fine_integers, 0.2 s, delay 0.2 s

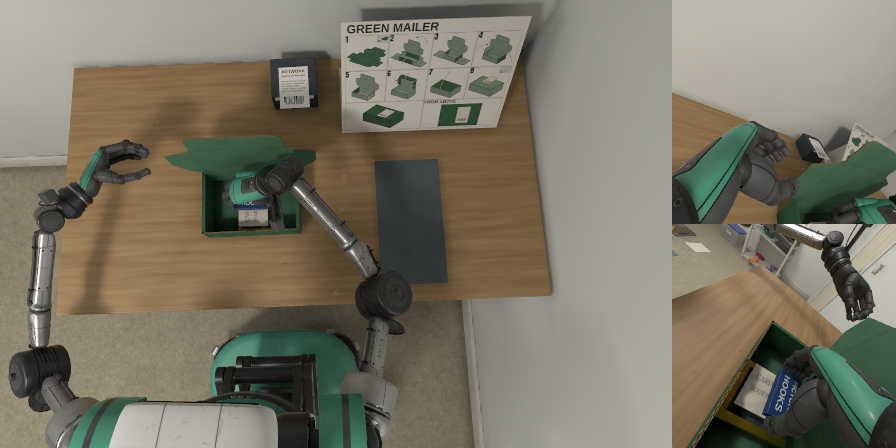R 574 2 872, -1 1 -100, 2 100 0, 65, tips 15 5 125, 21 85 125, 4 86 126, -13 86 122, -27 82 109. L 652 226 983, 15 -94 -31, -99 -15 -3, 32, tips 15 -23 125, 21 -70 125, 4 -70 126, -13 -71 122, -28 -72 109. Base. Camera 324 -196 1928, 18 -1 -98, -3 -100 0
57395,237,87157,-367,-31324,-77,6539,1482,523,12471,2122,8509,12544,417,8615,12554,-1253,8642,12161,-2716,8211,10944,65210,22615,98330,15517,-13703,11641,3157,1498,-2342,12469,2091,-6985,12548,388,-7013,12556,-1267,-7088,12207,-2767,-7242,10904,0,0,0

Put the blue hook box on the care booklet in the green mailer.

57300,206,84230,-494,-31317,-72,5156,1484,620,12470,2123,8460,12544,417,8615,12554,-1253,8642,12161,-2708,8293,10944,65184,22627,98381,15513,-13708,11648,3155,1506,-2341,12473,2094,-7040,12531,390,-7009,12559,-1265,-7093,12204,-2778,-7253,10905,2,-2,0
